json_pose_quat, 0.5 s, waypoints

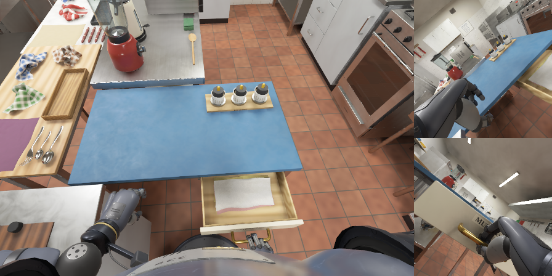R 179 -179 771, 76 -1 -65, 65 -1 76, 0, tips 16 38 123, 22 47 121, 6 46 120, -9 41 57, -21 41 52. L 273 173 1023, 25 -6 -97, -93 26 -25, 21, tips 15 -22 125, 15 -72 125, 7 -43 74, -10 -41 65, -21 -39 59. Base. Head -5 58. Camera 117 -7 1610, 53 -5 -85, -9 -100 0
{"right": {"position": [0.179, -0.179, 0.771], "rotation": [0.298, 0.646, 0.639, 0.293], "gripper": 0.000, "thumb": [0.016, 0.038, 0.123], "index": [0.022, 0.047, 0.121], "middle": [0.006, 0.046, 0.120], "ring": [-0.009, 0.041, 0.057], "little": [-0.021, 0.041, 0.052]}, "left": {"position": [0.273, 0.173, 1.023], "rotation": [0.079, -0.601, 0.789, -0.101], "gripper": 0.021, "thumb": [0.015, -0.022, 0.125], "index": [0.015, -0.072, 0.125], "middle": [0.007, -0.043, 0.074], "ring": [-0.010, -0.041, 0.065], "little": [-0.021, -0.039, 0.059]}, "base": [0.000, 0.000, 0.000], "head": [-0.088, 1.011]}

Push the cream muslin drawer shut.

{"right": {"position": [0.233, -0.180, 0.776], "rotation": [0.300, 0.646, 0.636, 0.296], "thumb": [0.019, 0.068, 0.108], "index": [0.021, 0.042, 0.119], "middle": [0.005, 0.043, 0.117], "ring": [-0.010, 0.043, 0.056], "little": [-0.021, 0.041, 0.051]}, "left": {"position": [0.274, 0.173, 1.022], "thumb": [0.015, -0.022, 0.124], "index": [0.015, -0.071, 0.125], "middle": [0.007, -0.044, 0.075], "ring": [-0.010, -0.041, 0.066]}}
